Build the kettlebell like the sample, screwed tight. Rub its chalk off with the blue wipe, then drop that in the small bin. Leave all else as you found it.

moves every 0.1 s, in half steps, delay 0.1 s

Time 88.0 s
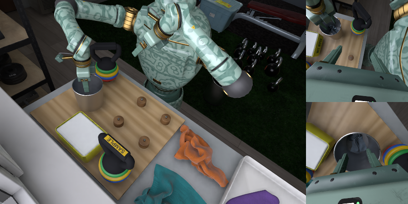C550 R453656393499600500476500597056e424604459 L510614406459585532561500579087e589599357

R500408496
R499408490
R496412483
R495422478
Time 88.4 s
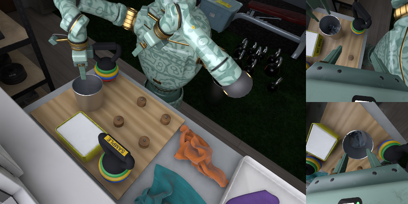C550 R452636391500600500476500597056e430593458 L510614406459585532561500579087e589599357

R497440479
R498458485
R497478493
hold
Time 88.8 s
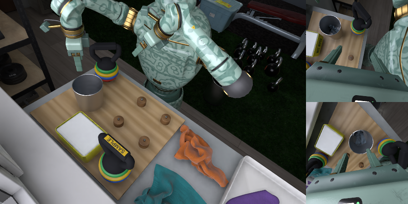C550 R451625387500600500476500597056e435587455 L510614406459585532561500579087e589599357

R500500500
hold
hold
hold
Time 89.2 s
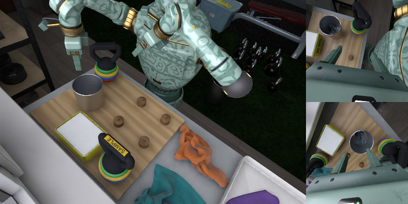C550 R451625387499600500476500597056e436587455 L510614406459585532561500579087e589599357

hold
hold
hold
hold
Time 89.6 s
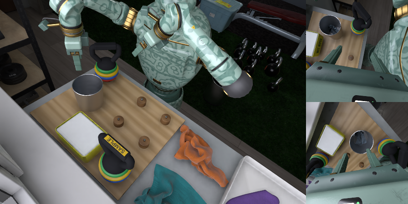C550 R451625387499600500476500597056e435587455 L510614406459585532561500579087e589599357

hold
hold
hold
hold
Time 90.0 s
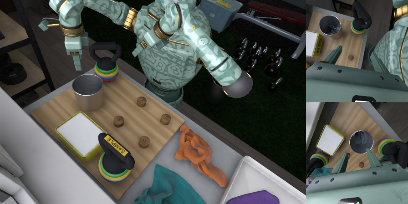C550 R451625387499600500476500597056e435587455 L510614406459585532561500579087e589599357

done
